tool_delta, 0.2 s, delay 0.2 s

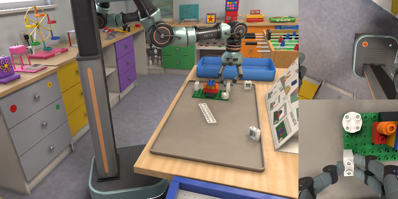R 339 402 1014, -3 100 2, -94 -4 33, 10, tips 0 -13 145, 12 14 146, -12 14 147. L 9 360 1476, 0 100 0, 12 0 -99, 126, tips 0 75 145, 12 -74 147, -12 -74 147. Base. Camera 1222, -3 42 91, 100 6 0

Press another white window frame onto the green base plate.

R500499504499499500490t500520490i500484493m500483493 L500500500500500500500 B500500500
